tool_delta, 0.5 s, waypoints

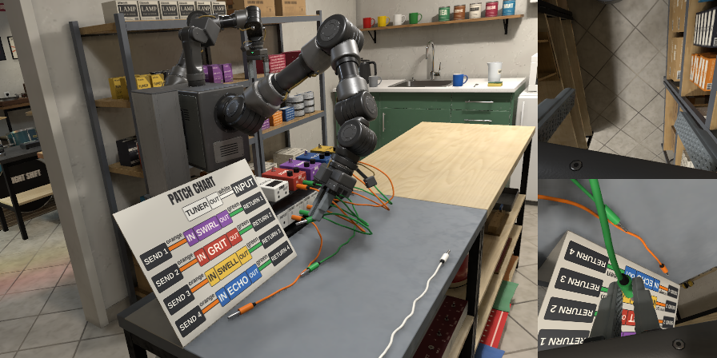R 79 420 969, -54 82 -20, 32 -2 -95, 13. L -62 171 2072, 0 100 0, -61 0 80, 110. Base. Camera 576, -3 31 95, 100 9 0

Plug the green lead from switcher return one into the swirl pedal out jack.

R595365391539500554487 L500501500500500500500 B500500500
